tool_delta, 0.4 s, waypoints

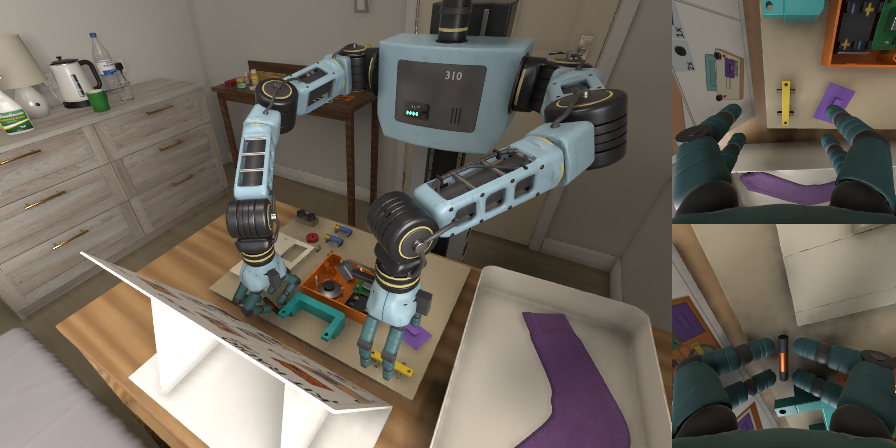R -160 549 474, 0 100 0, 75 0 67, 15, tips 19 -15 109, 19 16 109, -19 16 109, -19 -16 109. L 68 469 329, 0 100 0, 53 0 85, 88, tips 19 51 131, 19 -53 131, -19 -53 132, -19 52 131. Base. Camera 563, -3 59 81, 100 4 0

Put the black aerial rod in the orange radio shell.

R500500513500500500499t500500500i500500500m500500500r500500500 L499501526500500500456t500476481i500524481m500522483r500476481 B500500500
